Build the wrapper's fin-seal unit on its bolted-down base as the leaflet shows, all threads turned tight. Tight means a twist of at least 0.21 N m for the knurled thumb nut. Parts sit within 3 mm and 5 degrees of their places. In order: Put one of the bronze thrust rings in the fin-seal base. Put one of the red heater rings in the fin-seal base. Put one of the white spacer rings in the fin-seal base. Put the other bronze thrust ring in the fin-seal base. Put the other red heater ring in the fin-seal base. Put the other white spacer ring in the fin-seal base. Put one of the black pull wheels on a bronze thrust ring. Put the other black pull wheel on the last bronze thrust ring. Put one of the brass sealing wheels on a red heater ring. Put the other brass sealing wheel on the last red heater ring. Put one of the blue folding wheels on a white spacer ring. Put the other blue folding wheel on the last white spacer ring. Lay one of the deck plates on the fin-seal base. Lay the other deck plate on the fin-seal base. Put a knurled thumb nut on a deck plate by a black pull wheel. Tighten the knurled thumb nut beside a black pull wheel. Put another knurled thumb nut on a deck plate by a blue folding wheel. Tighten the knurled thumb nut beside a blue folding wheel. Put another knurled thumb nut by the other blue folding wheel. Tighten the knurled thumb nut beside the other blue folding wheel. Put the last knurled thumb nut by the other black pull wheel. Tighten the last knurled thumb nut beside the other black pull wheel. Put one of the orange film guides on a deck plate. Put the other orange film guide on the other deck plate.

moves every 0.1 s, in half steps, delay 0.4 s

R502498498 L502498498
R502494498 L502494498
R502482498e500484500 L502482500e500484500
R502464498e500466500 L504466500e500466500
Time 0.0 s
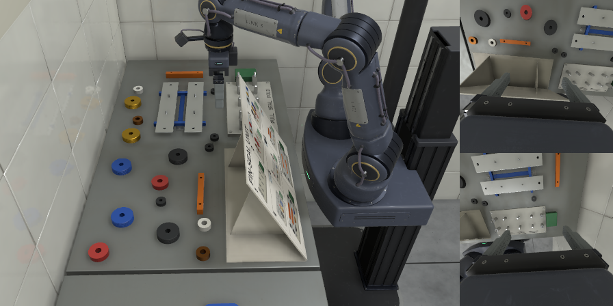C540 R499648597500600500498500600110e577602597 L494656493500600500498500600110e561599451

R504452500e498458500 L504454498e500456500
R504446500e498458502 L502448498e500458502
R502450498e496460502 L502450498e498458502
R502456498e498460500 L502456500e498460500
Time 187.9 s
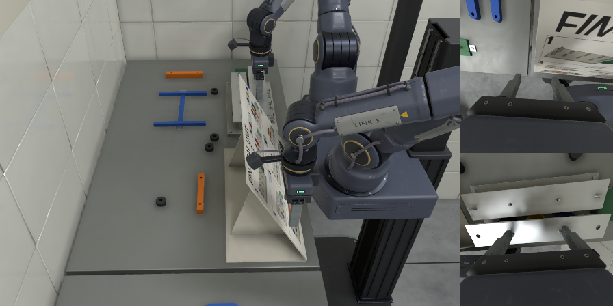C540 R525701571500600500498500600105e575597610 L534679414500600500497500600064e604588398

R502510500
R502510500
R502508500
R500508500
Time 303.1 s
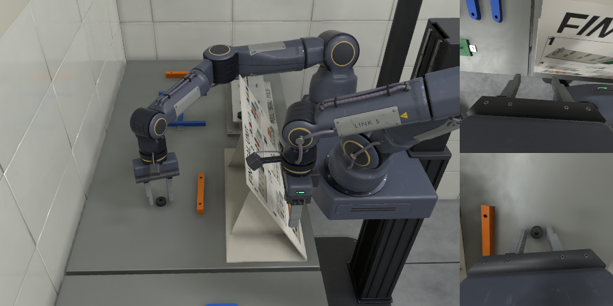C540 R456719458505599484404501472042e495657534 L534679414500600500497500600064e604588398

R502498502500500502460
R502498502498500500460
hold
hold
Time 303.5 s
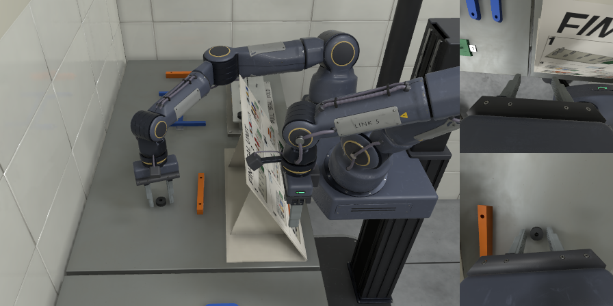C540 R456720458505599484404500472042e495658534 L534679414500600500497500600064e604588398

R502498502500500500469
hold
hold
hold
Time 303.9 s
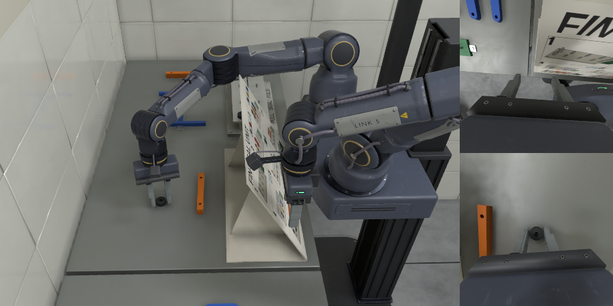C540 R456720458505598483404500472031e495658534 L534679414500600500497500600064e604588398

hold
R502486502e500500500
R502462502e498490496
R506442508500496500500
R514430520500490500500
R527434542500484500500
R541448567500478500500e495478578
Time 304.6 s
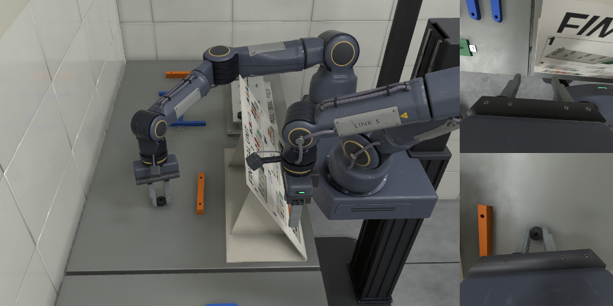C540 R456720458505598483404500472025e495658534 L534679414500600500497500600064e604588398

R554462587500474500500e500490600
R558474593500474498500e506496600
R560480595500472498500e514492602
R560486595500472498500e520492598
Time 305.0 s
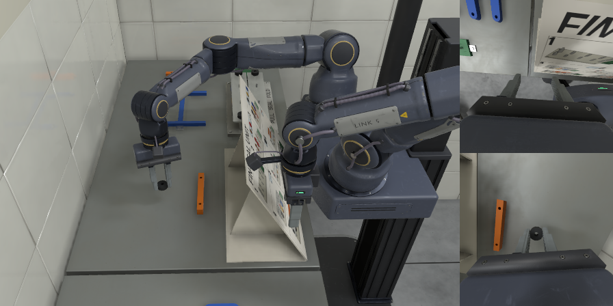C540 R458706462505598484406500466025e494651540 L534679414500600500497500600064e604588399

R560486593500472498500e524498590
R560486597502472498500e530500589
R560486595500472498500e536498587
R558486593500474498500e542494585
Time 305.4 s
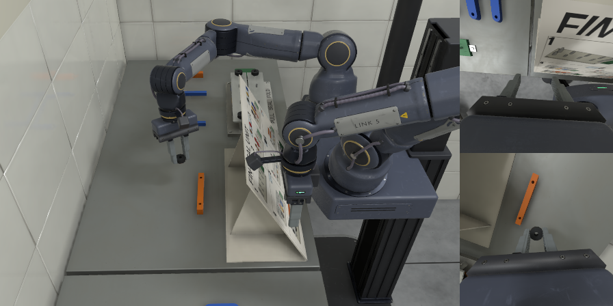C540 R470700482508598485414499448025e496649563 L534679414500600500497500600064e604588398

R558486593500474498500e548498585
R560486595500472500500e554496581
R562486595500472500500e559498579
R562488591500474498500e563498573
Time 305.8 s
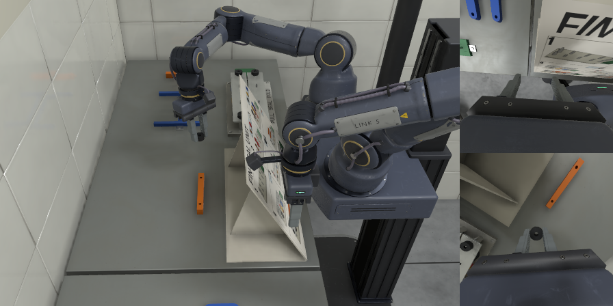C540 R482697502511598487427499432025e502648583 L534679414500600500497500600064e604588398

R568488589500472498500
R576488583500472500500e581468566
R585490560502474500500e573464553
R595494528500474498500e551484533
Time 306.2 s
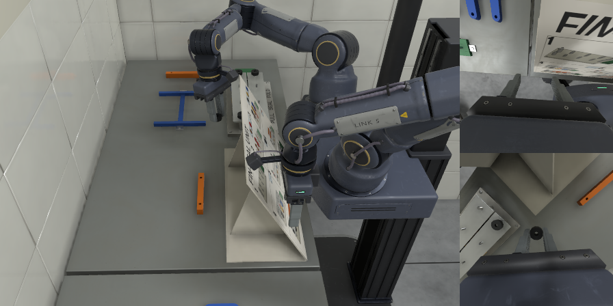C540 R494694522513599489441499419025e513647601 L534679414500600500497500600064e604588398

R590508506500474498500e528500519
R570526491500478498500e504510506
R546536487500484498500e490524498
R526542492500490500500
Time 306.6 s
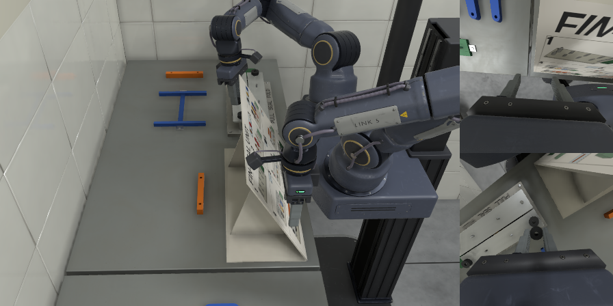C540 R507692538515599492456499410025e530643615 L534679414500600500497500600064e604588398

R510532498500494500500
R504514500
hold
hold
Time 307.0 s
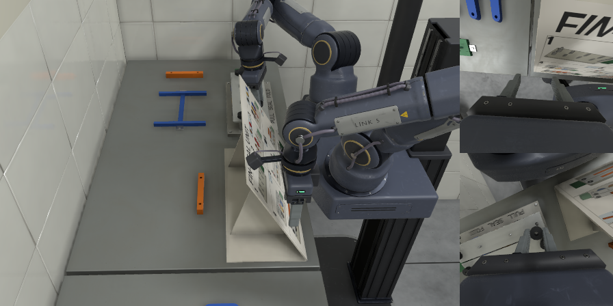C540 R524696539517599495473500404025e532644617 L534679414500600500497500600064e604588398

hold
hold
hold
R500500498
hold
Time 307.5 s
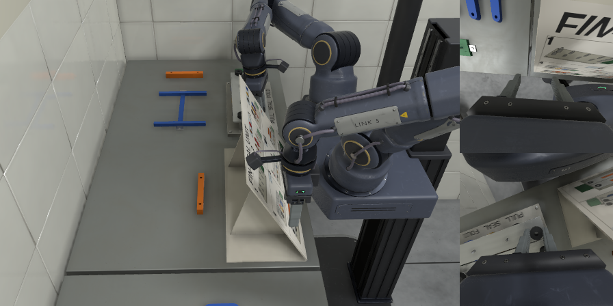C540 R526701539517598496477500403025e532647617 L534679414500600500497500600064e604588398

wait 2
R504500500
R506504500
R504508498
R502510498
R502512500
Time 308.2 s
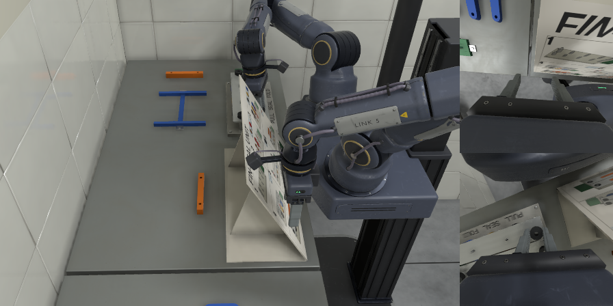C540 R526701538517598496477500403025e531647617 L534679414500600500497500600064e604588398

R502512502
R504512500
R504508500
R504506500
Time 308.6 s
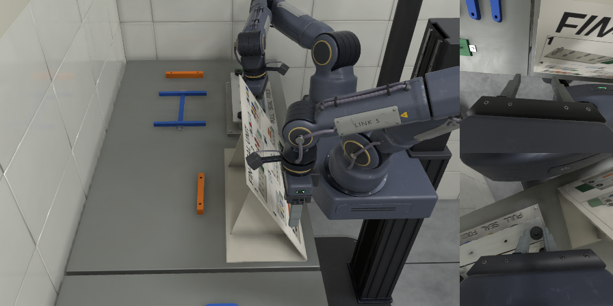C540 R526703538517598496477500403025e531648617 L534679414500600500497500600064e604588398

R502498500
hold
hold
hold
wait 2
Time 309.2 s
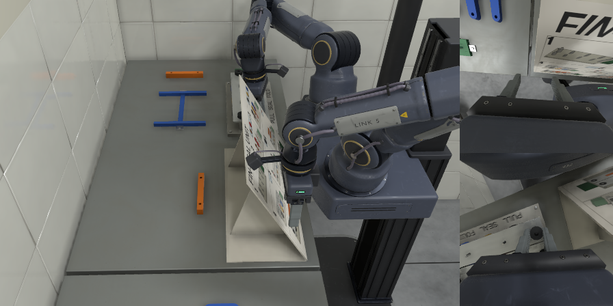C540 R526705538517598496477500403025e531649617 L534679414500600500497500600064e604588398

R504488500
R504480500
R504478500
hold
hold
R502498500
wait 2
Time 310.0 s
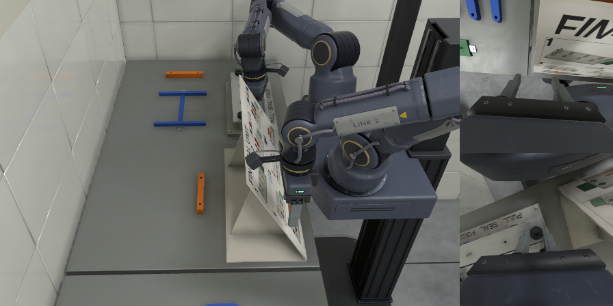C540 R526704538517598496477500403026e531648617 L534679414500600500497500600064e604589398

hold
R504500500
R504502498
R504506500
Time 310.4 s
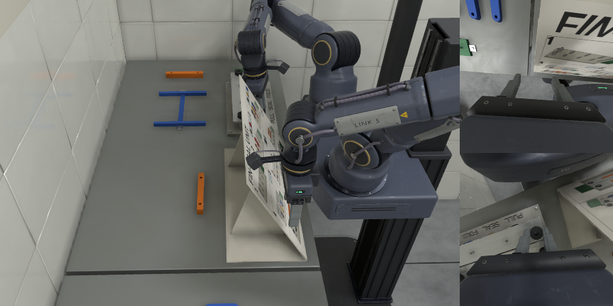C540 R526702538517598496477500403025e531647617 L534679414500600500497500600064e604588398

R504512500
R502498500
R502498500
hold
hold
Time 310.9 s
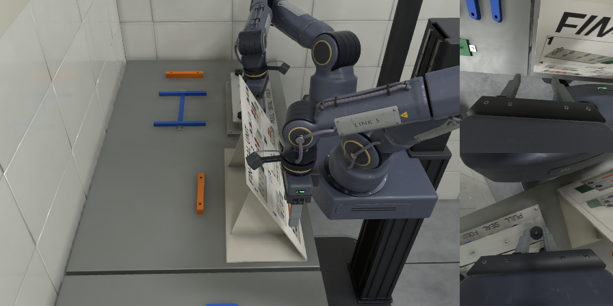C540 R527702538517599496476500403025e531647617 L534679414500600500497500600064e604588398

hold
hold
hold
R502502500
R502504500
